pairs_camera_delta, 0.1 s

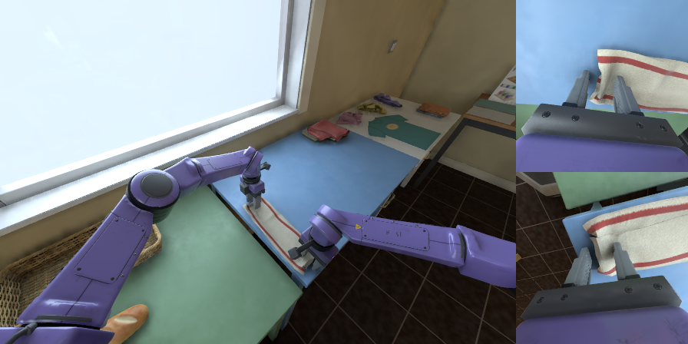R 165 276 608, -3 72 69, -62 -56 56, 39. L -19 122 785, 3 78 63, 62 48 -63, 41. Base. Head 9 41. Camera 1453, 0 -75 -66

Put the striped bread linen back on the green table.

R: position x=+0 y=+2 z=+2 | L: position x=+0 y=+2 z=+2 rotation rx=+0.1 ry=+0.0 rz=+0.0 grip=+1
